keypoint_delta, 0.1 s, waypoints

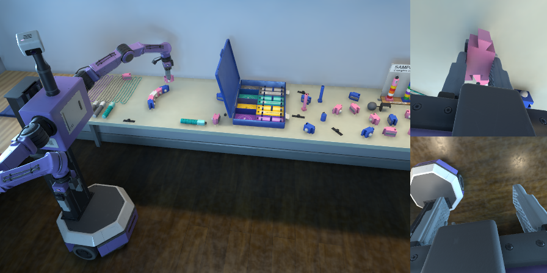R -597 1048 874, 0 100 0, -18 0 -98, 94. L -320 1178 2069, -1 100 0, 28 0 -96, 34. Base. Camera 1298, -3 65 76, 100 5 0

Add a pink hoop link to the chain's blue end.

R500500499 L507499502496500509507500492 B500500500
